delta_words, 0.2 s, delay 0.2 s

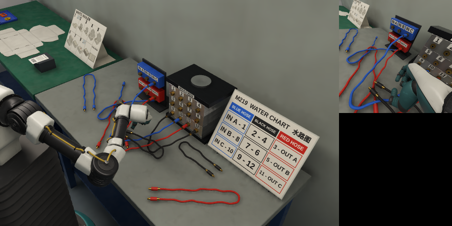R -155 1053 1190, -33 93 14, 40 0 92, 10, tips 17 30 106, 18 65 108, 7 44 75, -10 41 66, -21 39 60. Base. Camera 2010, 1 64 77, 100 -1 0

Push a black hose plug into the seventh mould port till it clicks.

R left 10 down 28 away 12 tipaway 1 cw 8 tipleft 1 open 1t500500500i500501500m500500500r500500500l501500500
